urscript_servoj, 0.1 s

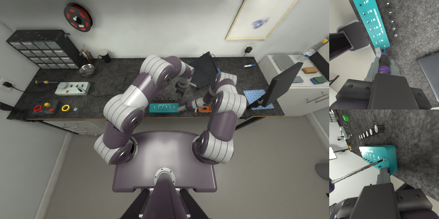R joints 18 62 35 77 67 56 -84, 395 -120 46, -1 81 -59, 2 -59 -81, 0. L joints -39 41 21 72 0 46 99, 431 -115 202, 0 0 -100, 87 -50 0, 30. Torso joints 751. Base. Head 0 64. Camera 2 -1 856, 44 0 -90, 0 -100 0
servoj([0.3164, 1.0842, 0.6131, 1.3447, 1.1753, 0.9762, -1.4657]) # right
rq_move(255) # right
servoj([-0.6851, 0.7153, 0.3684, 1.2530, 0.0020, 0.8072, 1.7315]) # left
rq_move(174) # left
set_torso([0.751])
set_base([0.000, 0.000, 0.0000])
set_head([0.0000, 1.1188])

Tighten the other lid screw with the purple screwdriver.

servoj([0.3088, 1.0900, 0.6172, 1.3399, 1.1861, 0.9549, -1.4708]) # right
servoj([-0.6881, 0.7202, 0.3720, 1.2503, -0.0059, 0.7964, 2.0193]) # left
rq_move(254) # left
